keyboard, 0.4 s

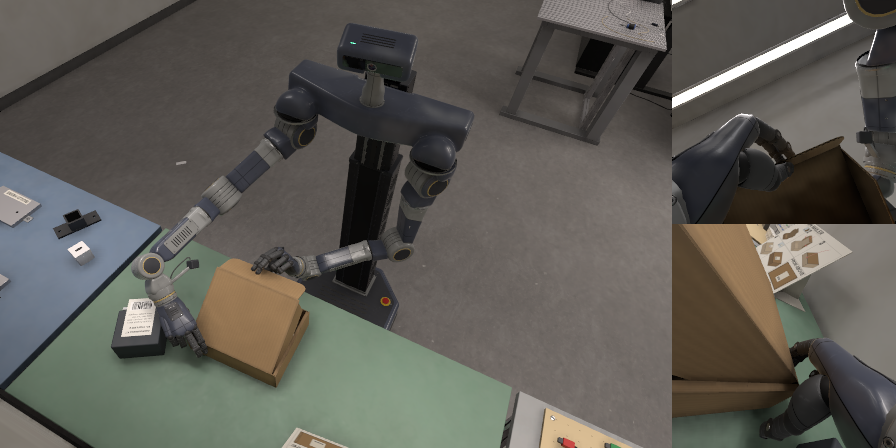R -313 1118 516, 11 98 -14, 61 -18 -77, 86, tips 15 -4 124, 24 98 125, 7 97 125, -10 40 66, -22 39 59. L -150 1002 665, -67 -18 -72, -8 98 -17, 0, tips 14 -42 123, 24 -55 125, 5 -57 125, -10 -43 56, -22 -41 51. Base. Camera 1174, 5 76 65, 100 -7 0

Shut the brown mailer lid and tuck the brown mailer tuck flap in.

R> x2 L> a1 f10 s1 i3 l1 z8 thumb -1 13 3 index 1 -10 1 middle 0 -10 2
